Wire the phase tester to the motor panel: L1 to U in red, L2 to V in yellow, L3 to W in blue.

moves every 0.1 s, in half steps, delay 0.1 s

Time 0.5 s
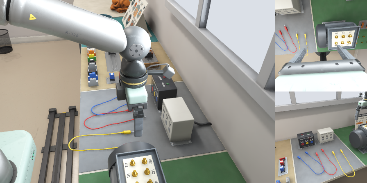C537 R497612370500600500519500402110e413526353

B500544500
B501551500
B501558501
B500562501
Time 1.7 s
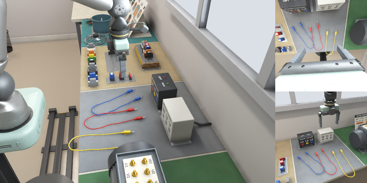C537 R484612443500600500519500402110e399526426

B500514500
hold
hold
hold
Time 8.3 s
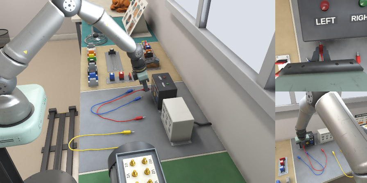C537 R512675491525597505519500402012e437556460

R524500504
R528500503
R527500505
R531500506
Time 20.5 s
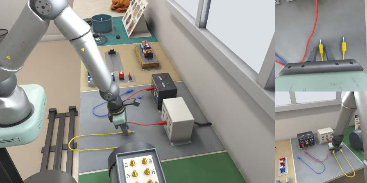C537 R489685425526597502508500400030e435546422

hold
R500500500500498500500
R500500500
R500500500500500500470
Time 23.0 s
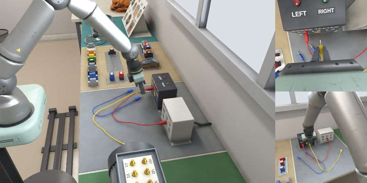C537 R507669477526597504518499402012e431547452

R516532510
R517520505
R510510500
R504502499
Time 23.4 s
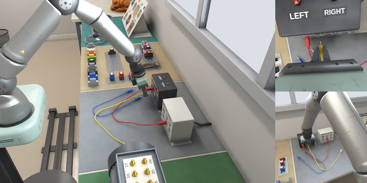C537 R511675479526596504518500402012e436553455

hold
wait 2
R506500501501498502500
R511500501
R514500502500500503500
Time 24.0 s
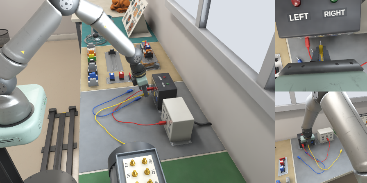C537 R511675480526597505519500402012e437554455

R515498503
R518500504
R521500504
R524500504
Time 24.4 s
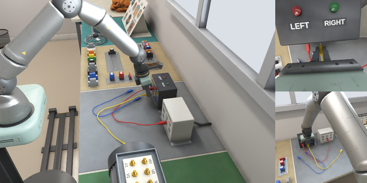C537 R515675480524597505519500402012e439556455

R528500506
R527500505
R531500506
R528500506
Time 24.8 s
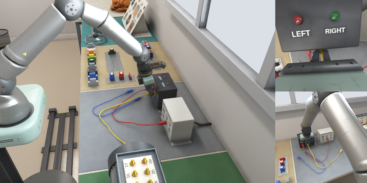C537 R518675481523597504519500402012e441558455

R524500504
R511500501
R500500500
R496500498
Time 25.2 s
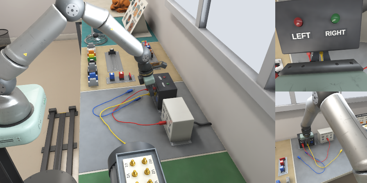C537 R518675481523597504519500402012e441558455

hold
hold
R500500500500500500500
hold
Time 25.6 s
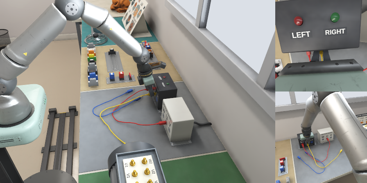C537 R518675481525597505519500402012e440558455

hold
hold
R500500500500500500518
hold
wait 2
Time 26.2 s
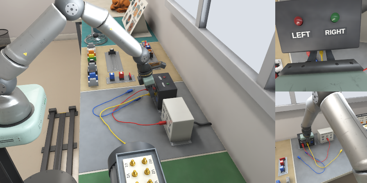C537 R518675481525597505519500402030e441558455

R500498500
R492482493
R480460485
R473458463500508500500
R468474441500516500500
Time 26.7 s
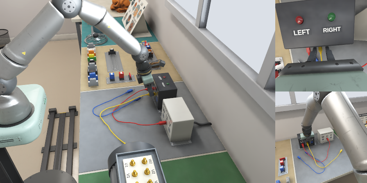C537 R516671479525597505519500402030e438554453

R465488420500524500500
R463496405500532500500
R461500399500538500500
R459500397498542501500
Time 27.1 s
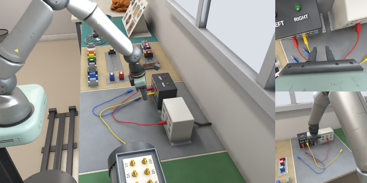C537 R509667462526597501501500400030e431546448

R459500400498544501500
R459500400500544500500
R459500400500544500500
R461500399500544500500
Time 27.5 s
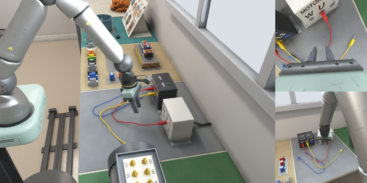C537 R499667439524597492468500405030e426541444

R460502401498540501500
R461502406498534501500
R472516420499526498500
R485534436499520498500
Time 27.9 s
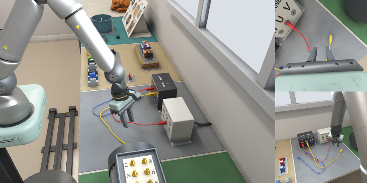C537 R490667417521597485440500420030e425539440

R493540459498512501500
R499536480
R502522493
R502508499
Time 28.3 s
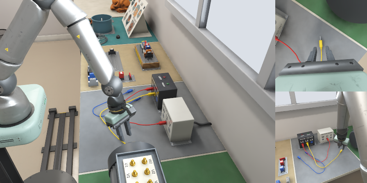C537 R488676407519597482433500426030e431543436

hold
hold
hold
R506514498500502500500
R510528497500504500500
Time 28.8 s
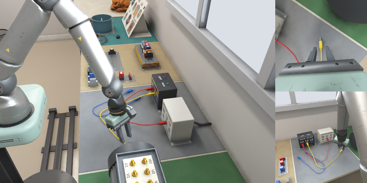C537 R489676407519597482433500426030e431543436

R512534496
R509532495500502500500
R506528495
R505522496
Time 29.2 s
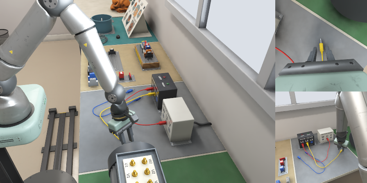C537 R491684406518597482431500428030e438549435

hold
R500502500
R500500500
hold
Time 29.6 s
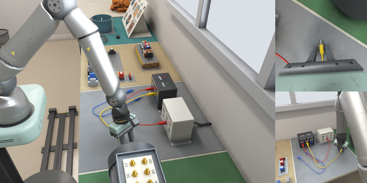C537 R491686406519597482431500428030e439550435

R500500500500500500470
hold
hold
hold
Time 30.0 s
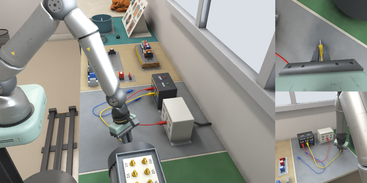C537 R491686406519597482431500428012e439550435

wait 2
R506478501500496500500
R510456503500490500500
R514440504502476499500
R521434507500462500500
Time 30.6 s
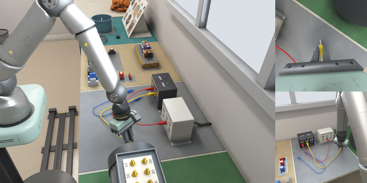C537 R493679406520597483436500423012e436547435

R529444510500456500500
R538460516500454500500
R549476517500452500500
R553488519501452502500
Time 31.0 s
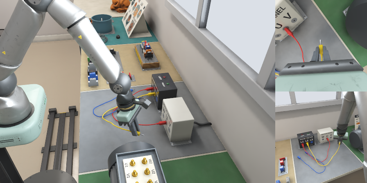C537 R502668409525597492470500405012e430541424

R555496521501452502500
R556500519502454499500
R557506521502456499500
R555510521500462500500
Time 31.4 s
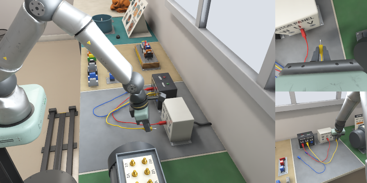C537 R513667413525597501502500400012e434545417

R542524515499474498500
R525536509500488497500
R519530505502496499500
R518518504
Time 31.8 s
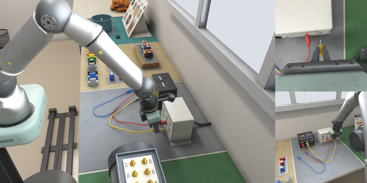C537 R521673416525597505518500402012e441552413

R510510503
hold
hold
hold
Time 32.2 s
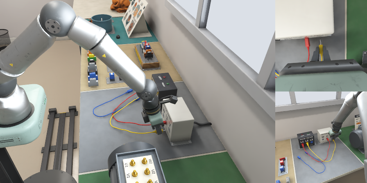C537 R523675417525597505518500402012e443555413

hold
R506500501
R511500501498500501500
R514500502
R515500503
R515500503
